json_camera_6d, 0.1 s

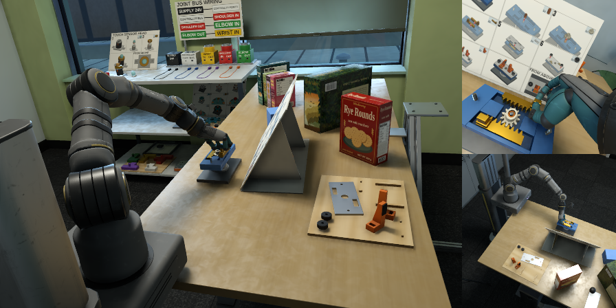R -27 -12 1215, 24 67 70, 92 7 -38, 0, tips 15 29 90, 16 45 92, 5 38 53. Base. Camera 586, -9 -91 -41
{"arm": {"position": [-0.027, -0.012, 1.215], "rotation": [0.299, -0.741, 0.602, 0.924, 0.067, -0.377], "gripper": 0.000, "thumb": [0.015, 0.029, 0.090], "index": [0.016, 0.045, 0.092], "middle": [0.005, 0.038, 0.053]}, "base": [0.000, 0.000, 0.000]}

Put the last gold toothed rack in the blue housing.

{"arm": {"position": [-0.027, -0.010, 1.215], "rotation": [0.299, -0.743, 0.599, 0.924, 0.068, -0.377], "gripper": 0.000, "thumb": [0.017, 0.039, 0.085], "index": [0.018, 0.034, 0.085], "middle": [0.005, 0.038, 0.053]}, "base": [0.000, 0.000, 0.000]}
